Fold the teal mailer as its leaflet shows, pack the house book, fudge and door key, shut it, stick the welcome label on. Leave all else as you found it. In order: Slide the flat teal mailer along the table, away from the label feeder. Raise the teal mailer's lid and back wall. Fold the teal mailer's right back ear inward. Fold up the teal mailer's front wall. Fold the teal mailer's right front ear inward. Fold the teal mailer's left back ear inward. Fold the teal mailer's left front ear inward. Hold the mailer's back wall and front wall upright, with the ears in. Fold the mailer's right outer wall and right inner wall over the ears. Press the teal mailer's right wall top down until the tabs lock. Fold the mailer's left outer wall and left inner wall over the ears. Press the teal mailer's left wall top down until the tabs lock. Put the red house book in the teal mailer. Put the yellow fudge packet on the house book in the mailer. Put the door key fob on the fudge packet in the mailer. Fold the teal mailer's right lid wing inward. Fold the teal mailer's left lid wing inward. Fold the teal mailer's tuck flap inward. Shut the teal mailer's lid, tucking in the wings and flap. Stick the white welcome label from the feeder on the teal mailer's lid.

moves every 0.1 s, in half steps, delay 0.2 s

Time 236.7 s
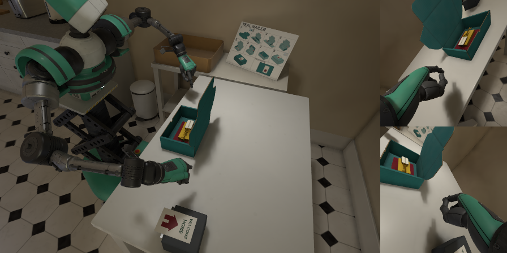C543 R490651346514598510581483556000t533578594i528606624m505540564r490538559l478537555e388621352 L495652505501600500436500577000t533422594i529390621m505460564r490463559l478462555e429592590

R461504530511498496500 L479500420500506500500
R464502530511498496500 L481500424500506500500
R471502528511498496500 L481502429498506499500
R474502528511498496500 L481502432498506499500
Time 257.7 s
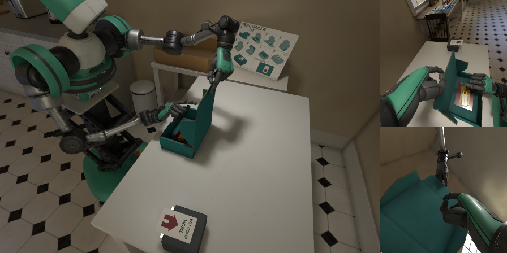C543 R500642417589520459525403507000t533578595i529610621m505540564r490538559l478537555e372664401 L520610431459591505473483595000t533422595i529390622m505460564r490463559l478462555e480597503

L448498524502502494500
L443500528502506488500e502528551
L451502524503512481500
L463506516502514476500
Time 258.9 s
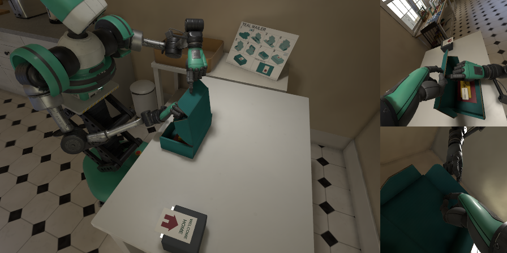C543 R502642417589519459524403507000t533578595i529610622m505540564r490538559l478537555e374663401 L502616440498600501487499599000t533422595i528388620m505460564r490463559l478462555e478613527

R503510497 L497530503
R501518498 L499526502
R500524500 L496526502504500498500i500506503
R498524499i500498500 L496526502504500495500i499507503
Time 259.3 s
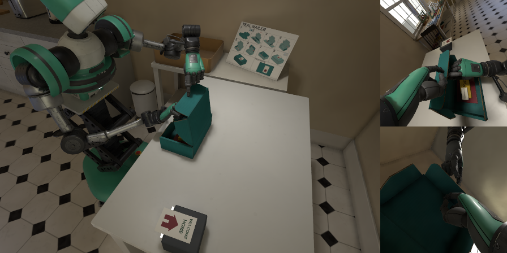C543 R502643417589519459524403507000t533578595i529612621m505540564r490538559l478537555e374663401 L500621440501600499489501599000t533422595i531389620m505460564r490463559l478462555e476617531

R497522500i500497500 L496524502505502494500
R496520502 L497522503505502494500i498505502
R495518503i500498501 L500520503505502494500
R495516503i500501501 L502518501507502495500
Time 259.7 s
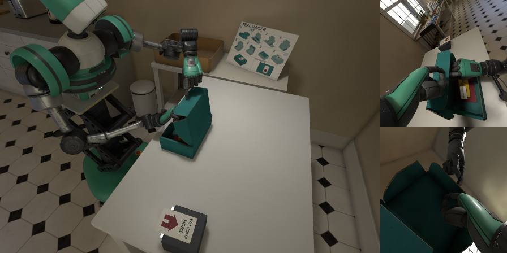C543 R501648417589520459525403507000t533578595i529609621m505540564r490538559l478537555e374663400 L499625441504600500490501600000t533422595i531391622m505460564r490463559l478462555e475619533

R496510502i500501500 Li497505502
hold
L504506501
Li497505501
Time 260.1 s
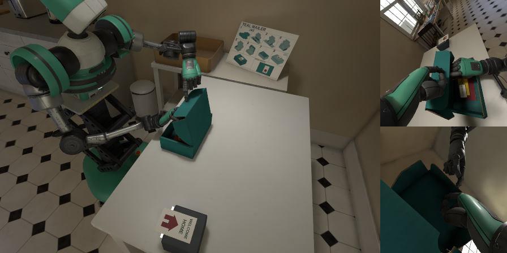C543 R500651417589520459525403507000t533578595i529609621m505540564r490538559l478537555e373664400 L499627441507600501492499600000t533422595i530391622m505460564r490463559l478462555e475619534

R498500499499500502500 Li497504501
R481506495498494512500
R461510488499490523500
R449510486500486528500
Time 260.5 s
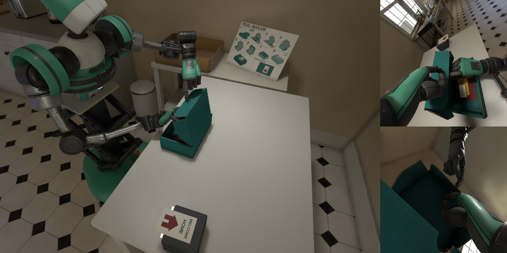C543 R500651417589521459526404507000t533578595i529610621m505540564r490538559l478537555e373664400 L499627441507600501492499600000t533422595i528391621m505460564r490463559l478462555e475620534

R448508488500486528500
R448508488500484528500 L502506501504500495500
R449506486500486528500 L502508501508502491500
R452506486500486528500 L507510498509504486500i500504502
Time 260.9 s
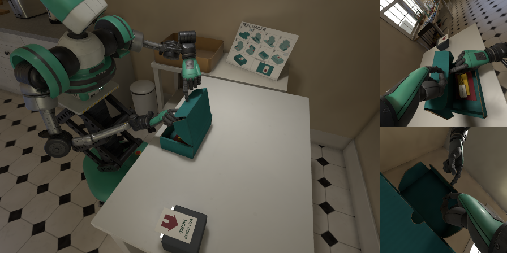C543 R489654415587538467543411511000t533578595i529610621m505540564r490538559l478537555e360664397 L499627441507600501492499600000t533422595i528390621m505460564r490463559l478462555e475620534

R453506481500484528500 L512508495510506485500
R454504461501484530500 L516508493509504486500
R455500441504484532500 L515506492508502491500
R456496431506482534500 L504504498500496506500i500503501
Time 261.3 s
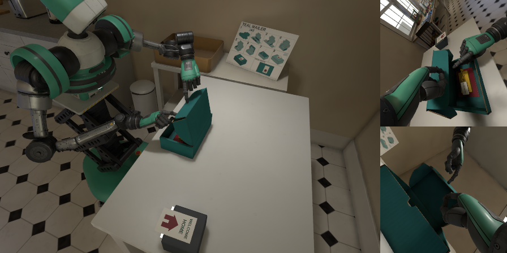C543 R479655412581554477559421517000t533578595i529610621m505540564r490538559l478537555e349659386 L500628441517599505496496600000t533422595i528391622m505460564r490463559l478462555e475619533

R459492434509482533500 L494496508493490520500
R463490438509482533500 L491478511490488528500i500502500
R467488443507482535500 L496460507492490525500
R470488446507484535500 L513446497497494519500
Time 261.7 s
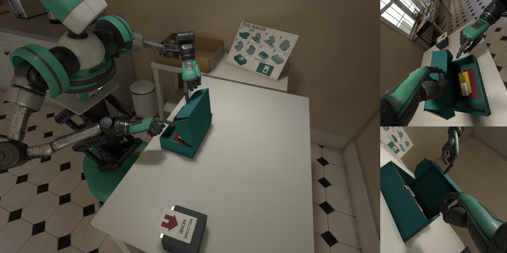C543 R470655399568572488572435522000t533578595i529610621m505540564r490538559l478537555e344639362 L499628441510599503492498600000t533422595i528392622m505460564r490463559l478462555e475619533

R474488450509484533500 L526442491501496511500i500501500
R482488453510486529500 L529452493501496508500
R489486460512488526500 L527464505496494507500i500499500
R499484467515490523500 L525476523494494508500i500497499
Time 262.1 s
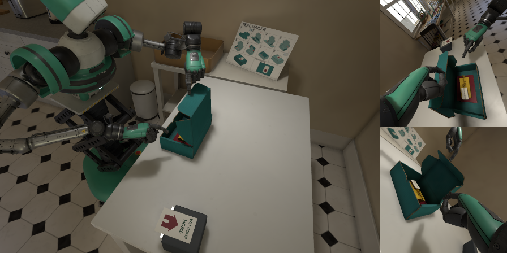C543 R463653389551586499582452530000t533578595i529610621m505540564r490538559l478537555e342613349 L502617440498600501488499599000t533422595i528393622m505460564r490463559l478462555e477616529

R509482471513492519500 L525484545491494508500
R516482472513494516500 L526494559489494507500
R518484473511494515500e525498495 L527496562489494507500
R520482470511494515500 L526498559489494507500
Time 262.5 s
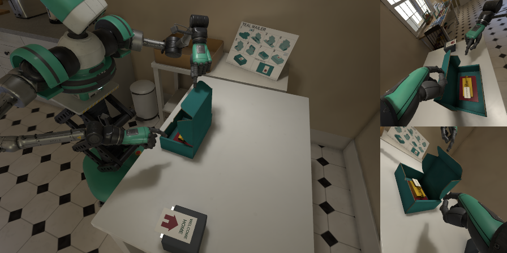C543 R463651382538592509587461531000t533578595i529610621m505540564r490538559l478537555e343605347 L507613446493600496484503599000t533422595i528390621m505460564r490463559l478462555e478614530

R524480471512494513500 L528504557489494507500e483504548
R526480472512494513500 L529510556491494505500e481506547
R529480472511494515500 L530510554489494507500e482506543
R535476474511496515500 L539524556488492508500
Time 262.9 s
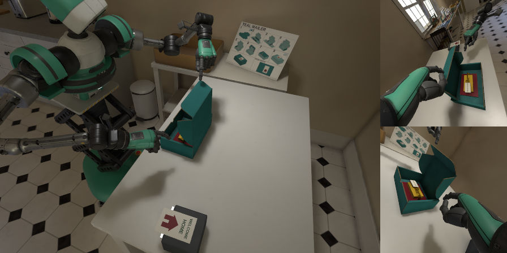C543 R467647376528594519589467532000t533578595i529610621m505540564r490538559l478537555e349606346 L512613457489599488479510597000t533422595i528390621m505460564r490463559l478462555e474615540

R545472478514496514500 L554548563483488511500
R557466491515496513500 L557562548483486511500
R569464508514496512500 L547566513486488514500
R577462526515498510500 L534562469488490514500
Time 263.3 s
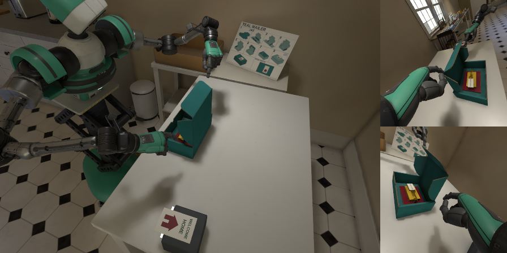C543 R475642372517594528591473533000t533578595i529610621m505540564r490538559l478537555e360609346 L521619469484596477472518594000t533422595i528390621m505460564r490463559l478462555e470618549

R586462538515498510500 L530562434491490514500
R570470538511500509500e583490523 L521548434495492509500
R536482522505500504500 L511524462
R508494506
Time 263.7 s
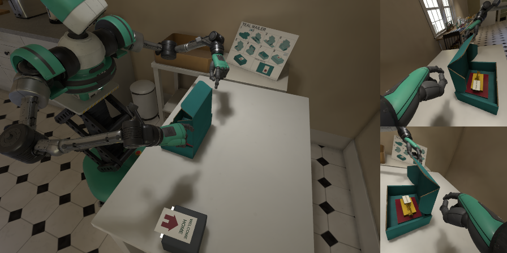C543 R491634378509592539592477533000t533578595i529610621m505540564r490538559l478537555e380611349 L528632461477592468463522590000t533422595i528390621m505460564r490463559l478462555e469624545

hold
hold
hold
R501500498
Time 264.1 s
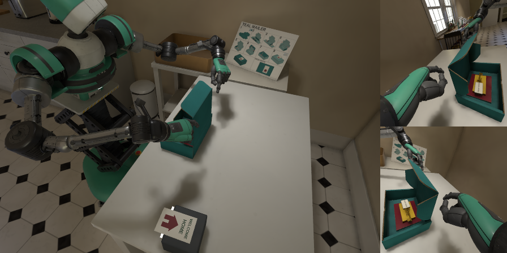C543 R493633380508591540592478532000t533578595i529610621m505540564r490538559l478537555e385609351 L529634459477592467462522590000t533422595i528390621m505460564r490463559l478462555e470625542

R500500497
hold
hold
hold
